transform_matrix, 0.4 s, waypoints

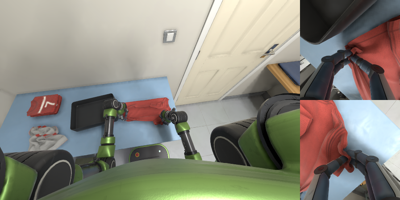R 329 -156 876, 0 0 -100, -77 -64 0, 0, tips 0 -12 144, 12 1 145, -12 1 146. L 410 152 846, -31 0 -95, 78 -57 -25, 0, tips 0 10 145, 12 -3 147, -12 -4 146. Base. Head -8 62. Camera 95 -9 1703, 46 -7 -88, -14 -99 0
right matrix: 0.641 -0.768 -0.004 0.329 -0.768 -0.641 0.001 -0.156 -0.003 0.003 -1.000 0.876; gripper: 0.000; thumb: 0.000 -0.012 0.144; index: 0.012 0.001 0.145; middle: -0.012 0.001 0.146
left matrix: 0.545 0.781 -0.306 0.410 0.820 -0.572 -0.001 0.152 -0.176 -0.250 -0.952 0.846; gripper: 0.000; thumb: 0.000 0.010 0.145; index: 0.012 -0.003 0.147; middle: -0.012 -0.004 0.146
base: 0.000 0.000 0.000
head: -0.141 1.083

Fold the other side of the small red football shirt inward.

right matrix: 0.641 -0.768 -0.005 0.366 -0.768 -0.641 0.000 -0.157 -0.003 0.004 -1.000 0.893; thumb: 0.000 0.014 0.129; index: 0.012 -0.018 0.133; middle: -0.012 -0.022 0.132
left matrix: 0.545 0.781 -0.306 0.412 0.820 -0.573 -0.001 0.152 -0.176 -0.250 -0.952 0.846; thumb: 0.000 -0.019 0.127; index: 0.012 0.022 0.132; middle: -0.012 0.019 0.133
